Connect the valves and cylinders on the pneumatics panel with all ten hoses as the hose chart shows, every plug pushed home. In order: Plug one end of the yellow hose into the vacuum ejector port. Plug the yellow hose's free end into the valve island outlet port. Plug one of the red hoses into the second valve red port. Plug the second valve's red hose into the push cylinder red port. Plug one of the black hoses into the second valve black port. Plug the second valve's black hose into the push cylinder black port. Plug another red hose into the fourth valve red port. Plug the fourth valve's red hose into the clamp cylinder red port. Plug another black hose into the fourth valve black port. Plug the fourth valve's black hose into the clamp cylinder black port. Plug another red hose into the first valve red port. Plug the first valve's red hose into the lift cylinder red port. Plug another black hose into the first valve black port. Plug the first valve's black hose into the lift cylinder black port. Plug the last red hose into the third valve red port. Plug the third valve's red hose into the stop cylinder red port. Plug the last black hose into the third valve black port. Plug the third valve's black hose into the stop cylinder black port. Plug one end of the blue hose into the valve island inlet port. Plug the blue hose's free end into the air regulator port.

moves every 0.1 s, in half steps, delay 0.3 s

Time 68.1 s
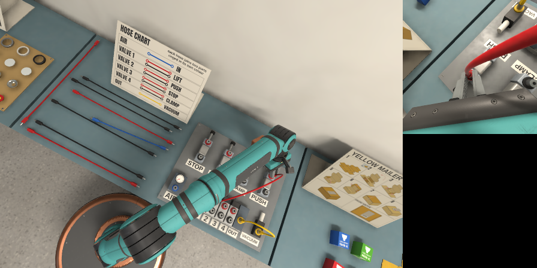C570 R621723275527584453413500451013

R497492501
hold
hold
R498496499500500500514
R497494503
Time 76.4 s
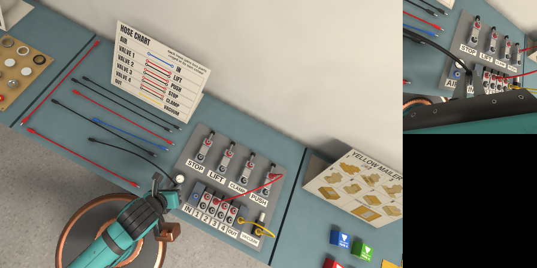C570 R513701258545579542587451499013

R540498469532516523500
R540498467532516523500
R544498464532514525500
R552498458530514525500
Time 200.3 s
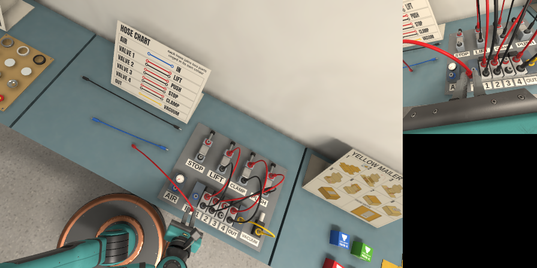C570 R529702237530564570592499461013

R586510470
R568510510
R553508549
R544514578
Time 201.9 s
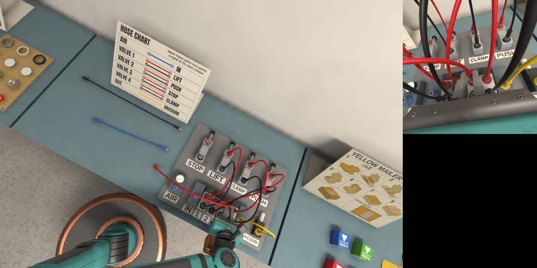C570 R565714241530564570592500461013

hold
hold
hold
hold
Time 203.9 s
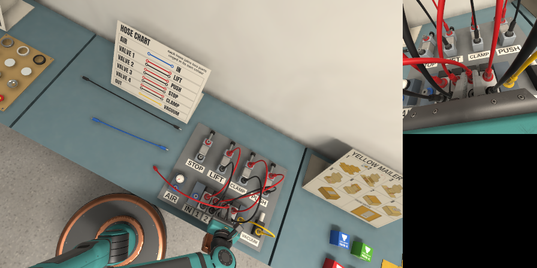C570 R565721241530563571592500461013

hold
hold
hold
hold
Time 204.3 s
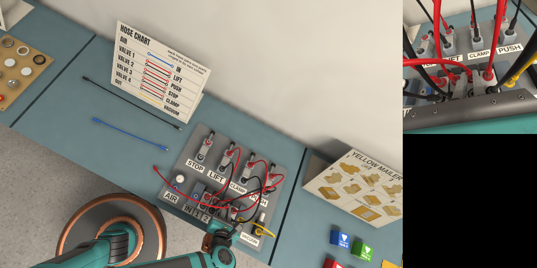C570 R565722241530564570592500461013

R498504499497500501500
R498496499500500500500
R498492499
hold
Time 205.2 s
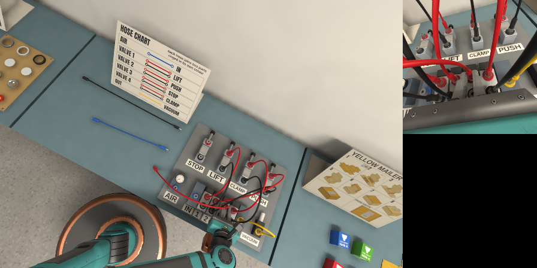C570 R565722241530565570592500461013

R485476470
R476452446
R467432428
R459416427
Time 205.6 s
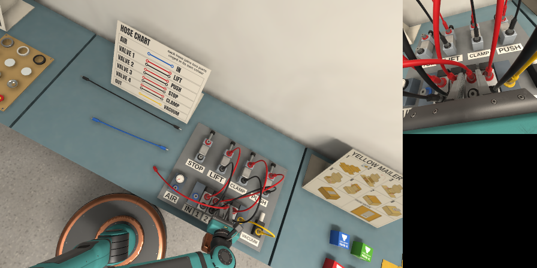C570 R565722241530564571592500461026

R446402440499496497500
R438392465491486489500
R432382490483470475500
R431384511471452459500
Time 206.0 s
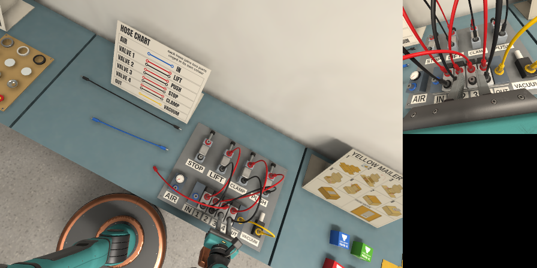C570 R559711229530563571592500461026

R433394524464434444500
R434414539460422436500
R437436557459414434500
R443462572461412434500
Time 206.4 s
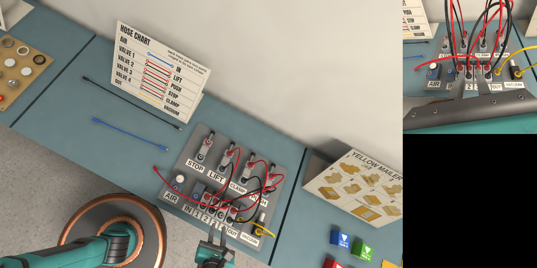C570 R546688226527567569596479483026

R448486582462410437500
R451504589465408440503
R455516592467406441500
R458522594470402444500
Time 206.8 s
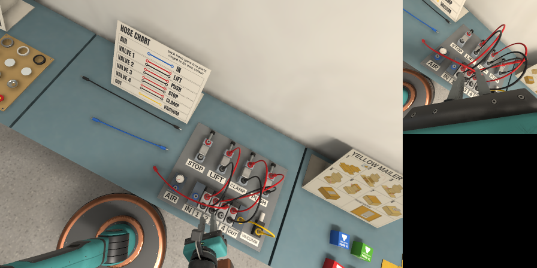C570 R535678238521575563572444542026

R458524594472402444500
R458524596473400447500
R456524595475400449500
R455526592476398452500
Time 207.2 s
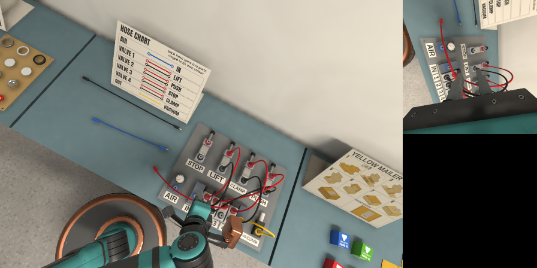C570 R527680255514581556508442581029

R451532589480396453500
R444540580483394456500
R439550570484392459500
R434560554485392461500
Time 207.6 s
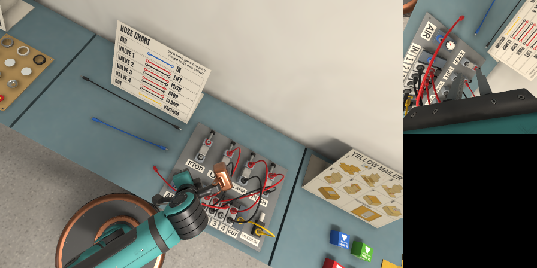C570 R519685270509586550447462576029

R429570537487390462500
R424578519489390465503
R422586506492390468500
R420594499492398474500
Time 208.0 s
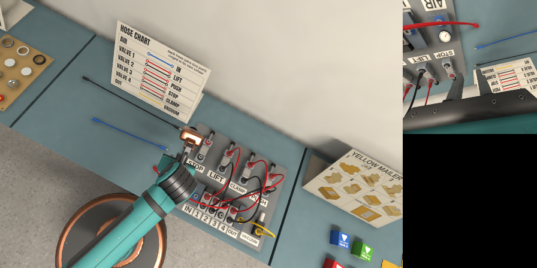C570 R507695285501591541401494516029

R417600496494414479500
R423592496496440486500
R434574495500466494500
R457550496500486500500
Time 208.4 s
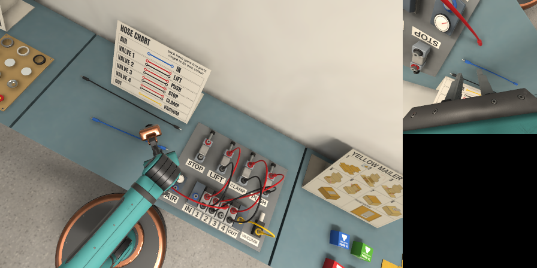C570 R494709286495594535411512456032

R478524497
R492508497
hold
R499498497500500500500
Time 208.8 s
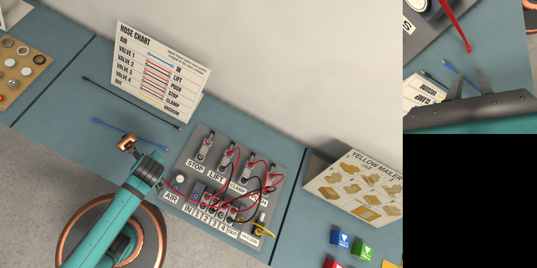C570 R482723286492595531429517432032

hold
R504504495
R513516487
R521528480501502498500
R527538475501504498500
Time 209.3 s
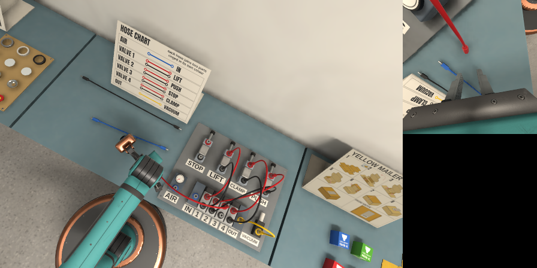C570 R482724285492595531429516432032

R527542477501504498500
R523540482
R516536489
R510526495
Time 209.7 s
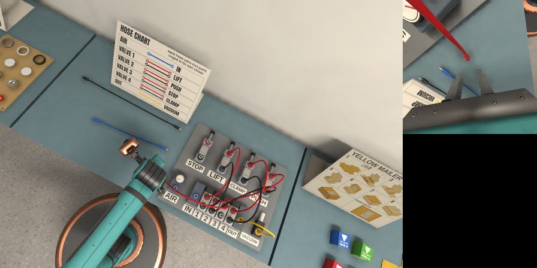C570 R486730282493595532428517433032

R505518497
hold
hold
hold
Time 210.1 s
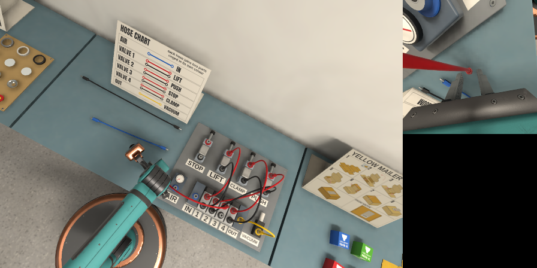C570 R489737280493595532428517433032

R498498499500500500467
hold
hold
R501498498
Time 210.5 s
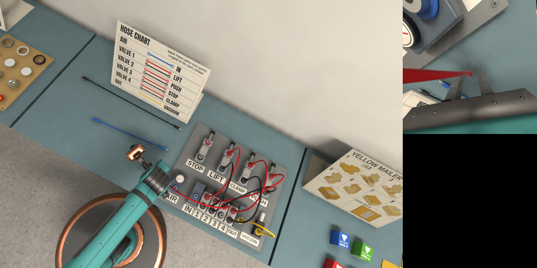C570 R489737280493595532428517433030

hold
hold
hold
R501476498
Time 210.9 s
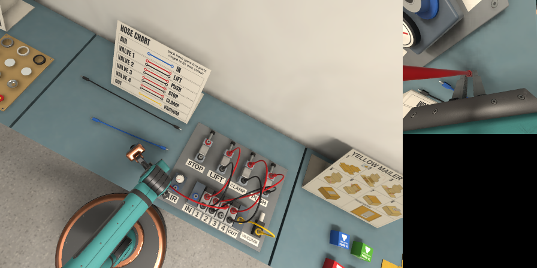C570 R489737280493595531428517433013

R504452499
R515424505501500498500
R529414514497498495500
R551416530487494483500
R571428547476490471500
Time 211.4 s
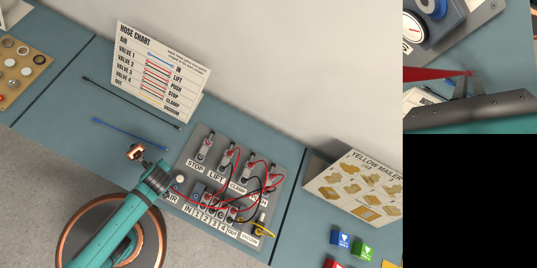C570 R490732280493595532428517433013

R585444562463484458500
R589456568456482454500
R591464570452480453500
R591468570450480454500
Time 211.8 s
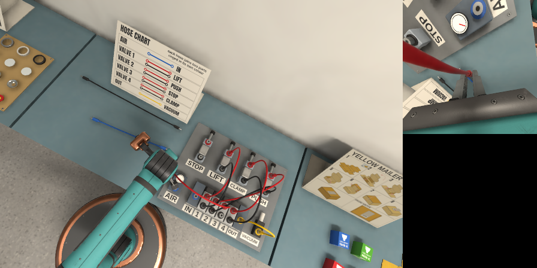C570 R500718287504597522433519428013

R592470571447480455500
R595474569448482460500
R603480559459488470500
R608490544475492481500
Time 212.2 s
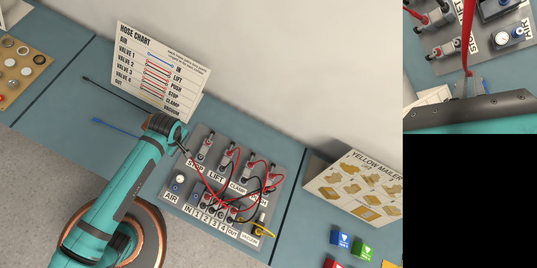C570 R517711300531595495448512415013

R602506523
R586524507
R558534496
R534534492
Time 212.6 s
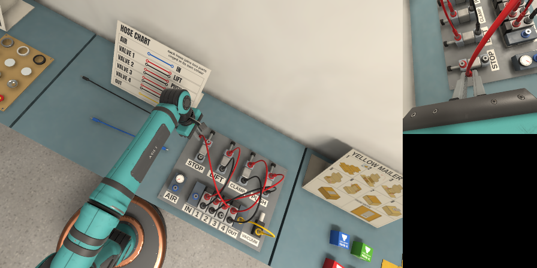C570 R538709312548584476456500410013

R513522494
R504510495
hold
hold
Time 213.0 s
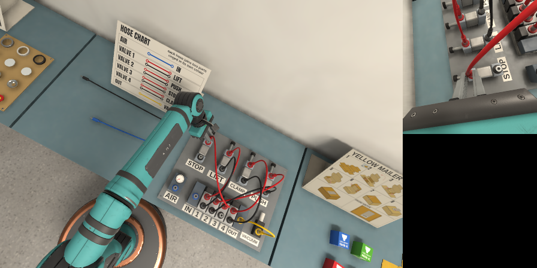C570 R546715311549584476456500410013

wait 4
R501498498
hold
R501498498498500499500
hold
hold
R499508497
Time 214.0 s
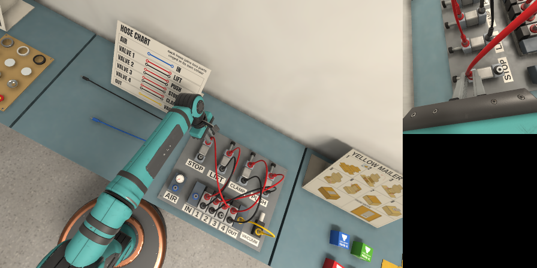C570 R547715311549584477456500410013

R500520500
R500526500
R500526500
R499518497
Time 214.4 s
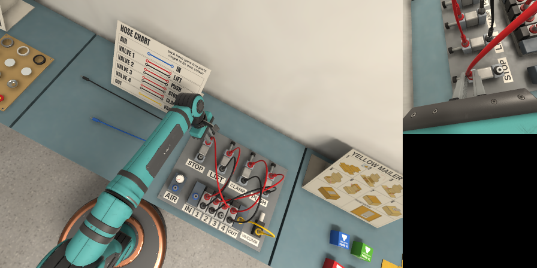C570 R547716311549584476456500410013

R499512497502500501500
hold
hold
hold
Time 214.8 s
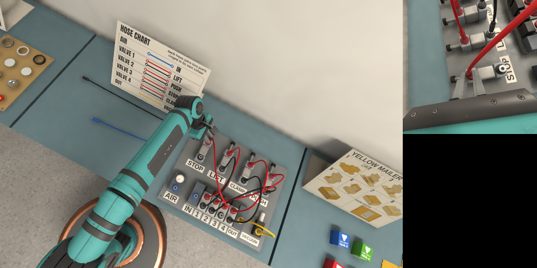C570 R547720311549584476456500410013

R501508498
R501516498501500503500
R501522498
R501522498501500503500
R501522498
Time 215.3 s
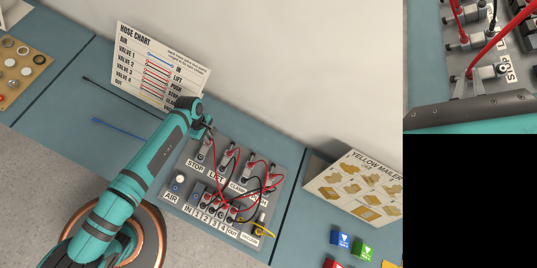C570 R547721311549584476456500410013

R501518498501500504500
hold
hold
R501502498500500500500
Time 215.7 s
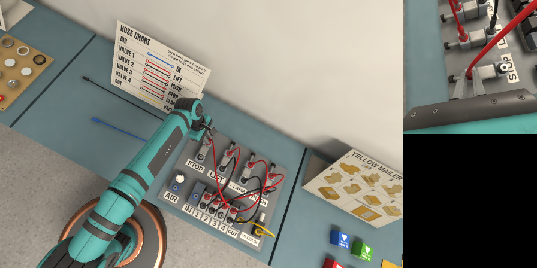C570 R547723311549584476456500410013

R501494498
hold
hold
R501496498501500498514
R498494499
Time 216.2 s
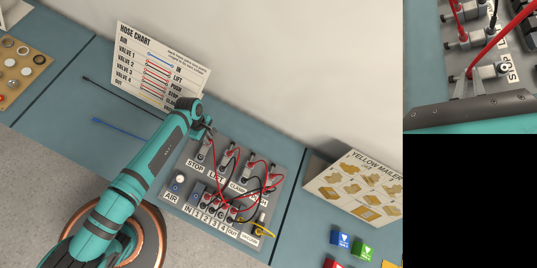C570 R547723311548584476456500410013

R486476504
R472452510
R455426515
R446416516
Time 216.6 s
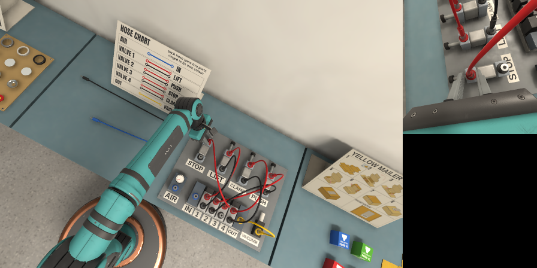C570 R547723311549584476456500410027

R442422502506510496500
R442438489513522492500
R451464490523542487500
R458488501533558482500
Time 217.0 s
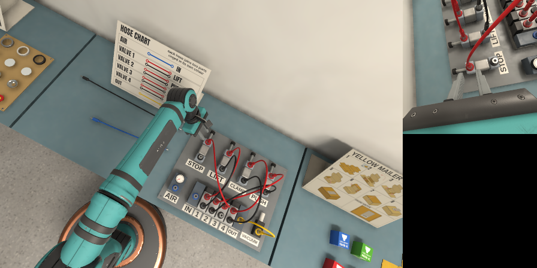C570 R538710314549584476456501410027

R466508514544576475500
R468516519552588469500
R474520521557594466500
R476522522557596466503
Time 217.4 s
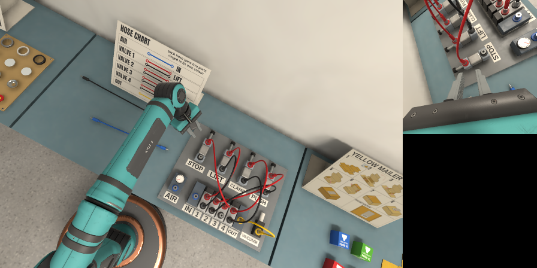C570 R530705314550583476433519428027

R479524520559594467500
R480524521560594465500
R480522521560594465500
R480522521560594465500
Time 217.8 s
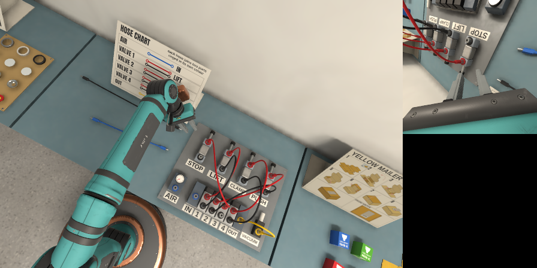C570 R524709318552581474416554499030

R479524518562592466500
R479524518563592464500
R478524516563592464500
R478526516563590464500
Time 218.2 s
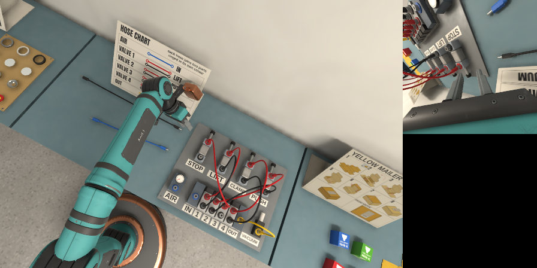C570 R521713322554580473443558558030

R475526517561588463500
R475528517557582466500
R472530520547566473500
R473530523533546482500
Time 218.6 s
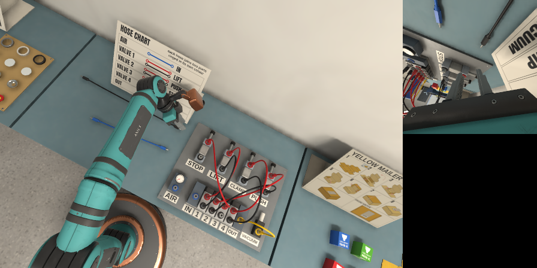C570 R517719326556578473502532595030

R480520515518524491500
R492508506
hold
R501498498500500500500
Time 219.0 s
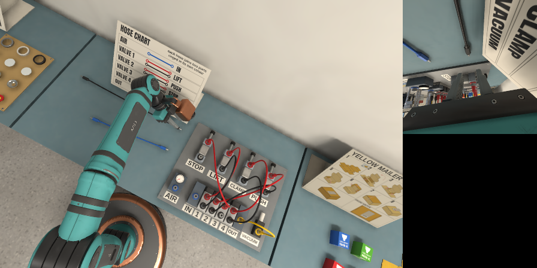C570 R512724330558576472542501591030

hold
hold
R499520497
R499542497500502500500
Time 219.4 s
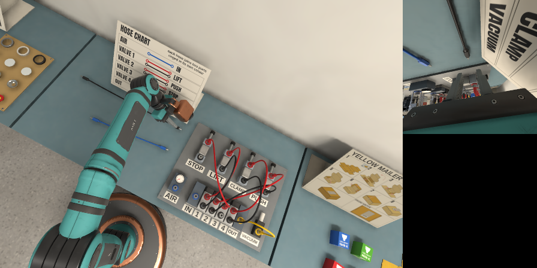C570 R511725330558577472544500590030

R499560497
R500562500
R499550497
R499536497
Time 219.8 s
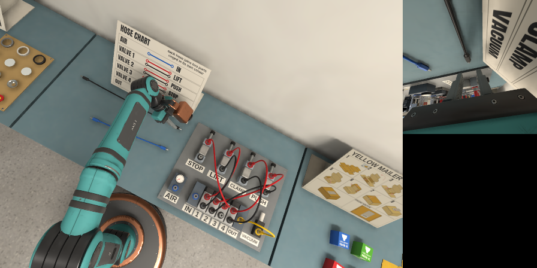C570 R511730330558576471544500590030

R499518497
hold
hold
R501496496502500501470
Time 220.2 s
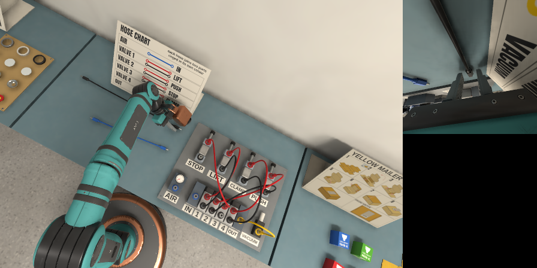C570 R511739331558576471545500590030

hold
hold
R499498497
hold
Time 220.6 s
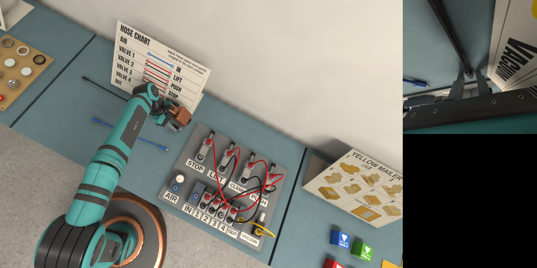C570 R511740331558577472545500590016

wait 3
R501472496
R504446489500502500500
R506422464504504499500
R506416437513506498500
R505426409533514496500
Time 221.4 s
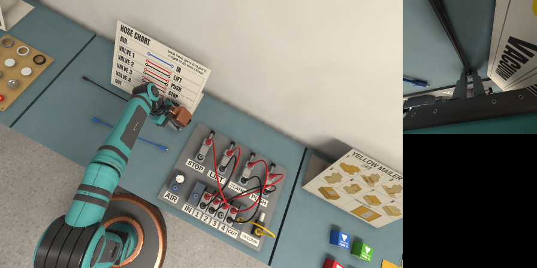C570 R511738330558577472545500590013

R504442394552522494500
R504458392565530494500
R502464398570532498500
R505468403571534502500
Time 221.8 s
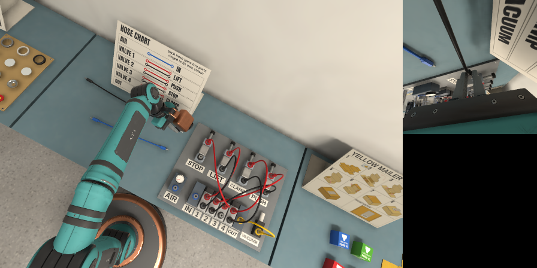C570 R512725321557579476548492587013

R503466402569534508500
R504466400568534512500
R504464400566534516500
R504466400565534519500
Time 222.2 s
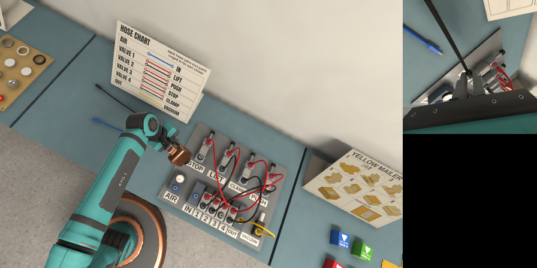C570 R513718300555583504566454560013

R505466403563532521500
R504470411556530523500
R504474419547526522500
R503478427543522523500
